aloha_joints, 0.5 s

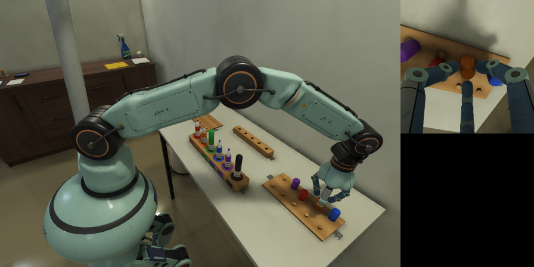R joints 33 55 57 6 60 67, 532 -356 58, 0 1 -100, -21 -98 0, 29, tips 0 -23 147, 20 11 146, -20 11 146. Torso joints 252. Base. Camera -7 -508 609, 39 72 -58, 87 -49 -2
[0.569, 0.966, 1.003, 0.099, 1.049, 1.165, 0.21, 0.000, -0.023, 0.147, 0.020, 0.011, 0.146, -0.020, 0.011, 0.146, 0.252, 0.000, 0.000, 0.000]

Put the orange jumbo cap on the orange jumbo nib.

[0.568, 0.982, 1.006, 0.100, 1.028, 1.164, 0.19, 0.000, -0.020, 0.146, 0.018, 0.010, 0.146, -0.018, 0.010, 0.147, 0.252, 0.000, 0.000, 0.000]
